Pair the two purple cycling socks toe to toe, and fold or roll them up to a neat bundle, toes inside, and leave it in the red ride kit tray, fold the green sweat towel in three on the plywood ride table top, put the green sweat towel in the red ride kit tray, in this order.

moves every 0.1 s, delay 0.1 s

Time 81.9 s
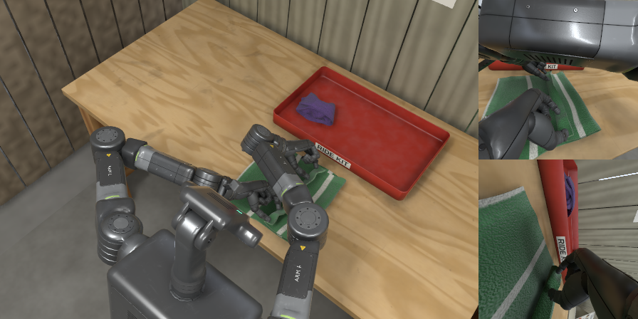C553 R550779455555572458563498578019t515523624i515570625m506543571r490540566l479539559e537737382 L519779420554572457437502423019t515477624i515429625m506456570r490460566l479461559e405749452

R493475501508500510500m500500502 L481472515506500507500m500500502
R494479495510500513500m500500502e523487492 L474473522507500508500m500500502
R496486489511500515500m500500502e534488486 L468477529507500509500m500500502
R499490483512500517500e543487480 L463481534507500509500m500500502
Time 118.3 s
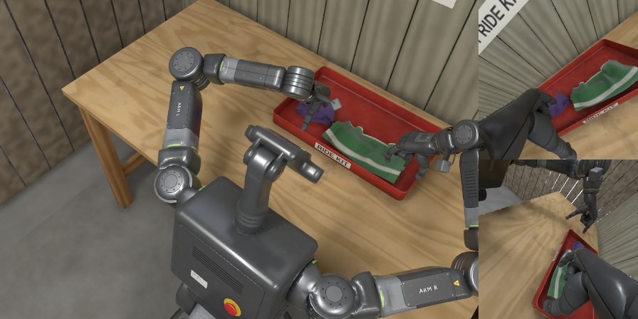C553 R605746432500600500422500562049t515503624i515590626m507543574r490541566l478539559e625732352 L551745479500600500439500421067t515511624i516400625m507457575r490459566l479461560e463712488

hold
R503502508500503500500t500506500i499497499e499497505 L506502504t499496501i499503500
R507506518500506500500 L514506509
R511510527500508500500i500496500 L521511513t500494501e516502499
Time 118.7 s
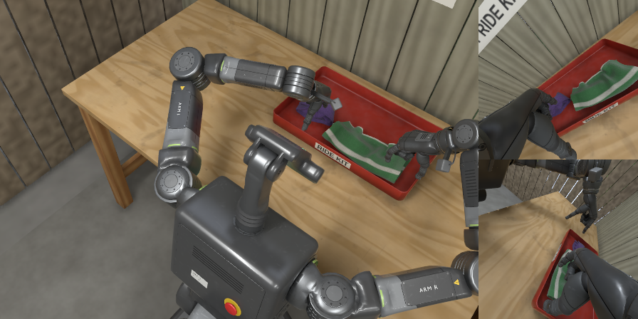C553 R606746434500600500423500564045t515505624i515588625m507543574r490541566l478539559e625731354 L553746480500600500439500421064t515509624i515403626m507457575r490459566l479461560e465713488

R512512530500509500500t500505500i500494500 L523512514t500495500
R512512530500510500500t500505500i500494500 L524512515t500496500i500496498
R512511530500510499500i500495500 L523512514t500497499i500495498
R512510530500509499500t500503500i500495500 L524511514t500496500i500491498
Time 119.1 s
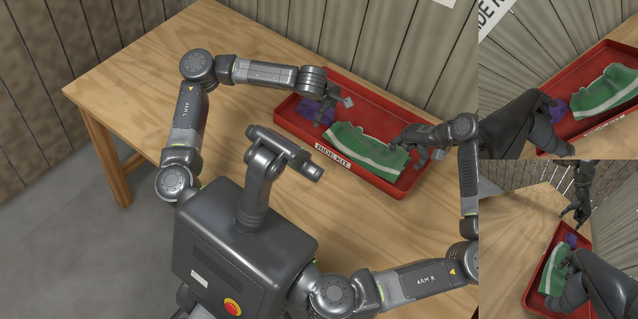C553 R611751446499600499432500573036t515512624i515582625m507543574r490541566l478539559e623732362 L562751486499600500439499421056t515503625i515407627m507457575r490459566l479461560e472714488

R512511530501509499500t500503500i500495500 L524511514t500496500
R513512530501510500500t500503500i500495500 L524512515t500494500
R513512530500510500500t500504500i500495500 L523512515
R512512529500509500500t500504500i500495500e490497524 L523512514t500495500
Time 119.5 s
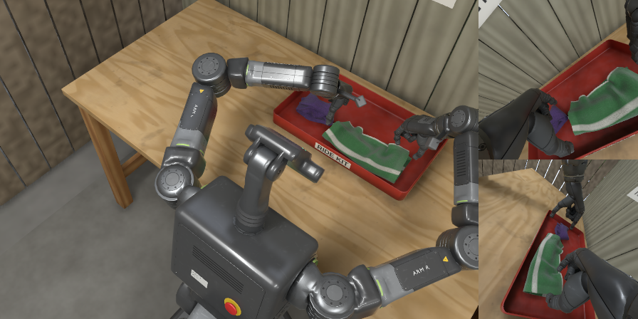C553 R617756458499600500442500581030t515515624i515576625m507543574r490541566l478539559e620733371 L572756492499600500439499421054t515497624i515399625m507457575r490459566l479461560e480718487

R510513527500508499500t500504500i500496500e489500522 L521513513t500495500e519507495
R510515522501507499500t500504500i500496500e491503519 L517516511t500495500
R507517518501505499500t500504500i500496500 L513516509t500496500
R506518512501504499500t500504500i500496500 L509518507t500496500
